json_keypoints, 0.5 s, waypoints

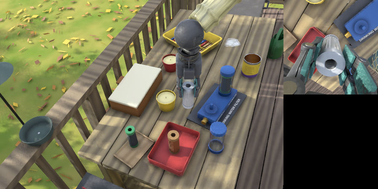R 744 -315 239, 1 -1 -100, -97 23 -1, 39. Base. Camera 908 304 889, 0 -70 -71, -98 14 -14
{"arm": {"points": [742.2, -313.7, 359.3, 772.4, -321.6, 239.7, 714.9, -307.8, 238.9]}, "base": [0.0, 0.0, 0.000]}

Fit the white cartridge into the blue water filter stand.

{"arm": {"points": [639.5, -350.6, 319.1, 657.3, -333.7, 199.0, 622.1, -368.4, 199.1]}}
